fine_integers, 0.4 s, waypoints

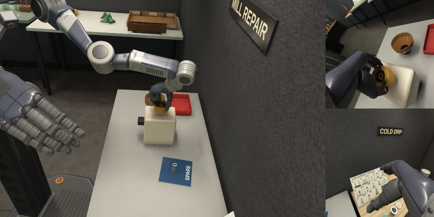R 427 -357 502, 57 25 -78, 69 -67 28, 96, tips 15 -12 123, 21 106 124, 4 106 125, -13 107 122, -28 104 102. L 542 168 196, -1 0 -100, 84 -55 0, 51, tips 13 -13 124, 25 -79 125, 6 -79 126, -10 -43 56, -22 -42 51. Base. Camera 632 -661 800, -8 80 -60, 99 15 7
42654,-35656,50224,26629,12677,10240,9600,1494,-1202,12307,2112,10563,12425,394,10632,12533,-1255,10667,12163,-2815,10435,10223,54161,16819,19558,27642,14927,-128,5118,1335,-1288,12428,2531,-7885,12548,640,-7926,12565,-1005,-4294,5592,-2186,-4182,5124,0,0,0

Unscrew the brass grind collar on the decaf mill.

42564,-35766,50217,26621,12673,10263,9600,1492,-1201,12307,2112,10562,12425,393,10631,12533,-1256,10666,12164,-2816,10434,10224,54130,16768,19581,27644,14907,-98,5187,1342,-1125,12428,2520,-8061,12546,658,-8050,12563,-1017,-4322,5570,-2125,-4096,5200,11,4,-4
